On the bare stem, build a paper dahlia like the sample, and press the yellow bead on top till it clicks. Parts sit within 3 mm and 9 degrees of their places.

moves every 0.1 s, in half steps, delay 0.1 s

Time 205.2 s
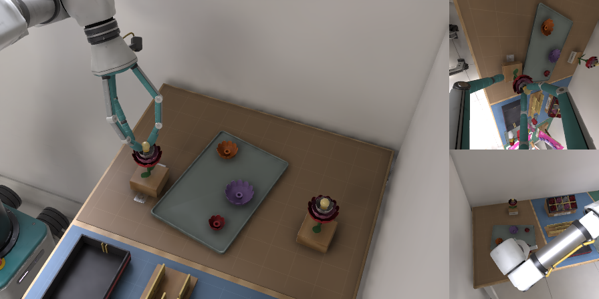C549 R464715437530583453550444434044t500442700i512507699m488506699e413619392

hold
hold
hold
hold
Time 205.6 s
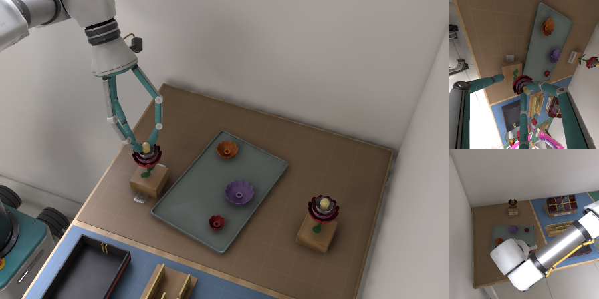C549 R464715437530583453550444434044t500442700i511507699m488506699e413619392

Ri506503500m494503500
Ri505503499m495503499
hold
Ri505502500m496503500
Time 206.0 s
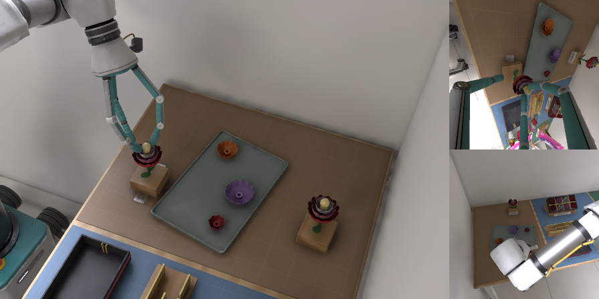C549 R464715437530583453550444434049t500442700i515509699m484508699e413619392

Ri503501501m497502501
Ri502501501m498501501
hold
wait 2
R498488504506500502500t500505500i499499500m501500500
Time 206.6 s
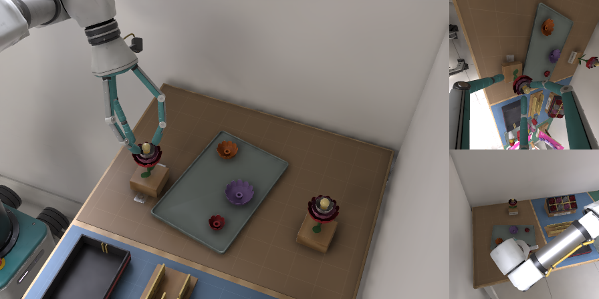C549 R464715437530583453550444434055t500442700i519511699m481511700e413619392

R498476504512500508500t500511500
R500470500524500516500t500512500
R504470494534500522500t500512500
R510474486544500528500t500512500
